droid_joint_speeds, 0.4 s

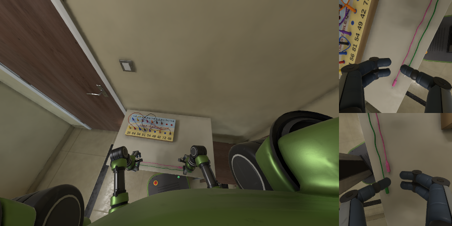R joints 1 -34 110 25 -104 20, 202 -150 79, 18 19 -97, 90 -44 9, 17, tips 0 -17 129, 12 16 131, -12 16 131. L joints 3 -24 110 11 -109 -12, 305 168 110, 31 -30 -90, -94 5 -34, 17, tips 0 18 129, 12 -17 131, -12 -16 131. Torso joints 769. Base. Camera 97 -15 1002, 52 -12 -84, -22 -98 0

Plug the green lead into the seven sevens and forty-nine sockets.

[-0.19, -0.12, -0.13, -0.36, 0.21, 0.12, 0.87, 0.000, 0.000, 0.000, 0.000, 0.000, 0.000, 0.000, 0.000, 0.000, -0.19, 0.18, -0.49, -0.59, 0.07, -0.13, 0.86, 0.000, 0.000, 0.000, 0.000, 0.000, 0.000, 0.000, 0.000, 0.000, 0.000, 0.000, 0.000, 0.000]
